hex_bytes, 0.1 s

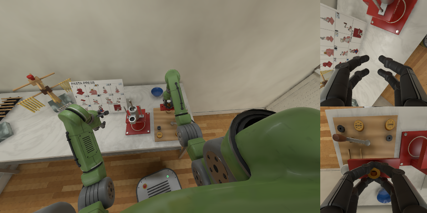R 67 620 469, 0 100 0, -100 0 -7, 0, tips 19 -3 146, 18 6 147, -18 6 146, -18 -5 147. L -366 575 314, -17 89 42, 39 45 -80, 21, tips 18 19 147, 18 -18 146, -18 -18 146, -18 18 146. Base. Camera 836, 0 81 59, 100 0 0

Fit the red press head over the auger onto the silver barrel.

7FD8D77287F67DB7E6FFF800800800800800800800800800800800800800800800800800800D54800800800800800800800800800800800800800800800
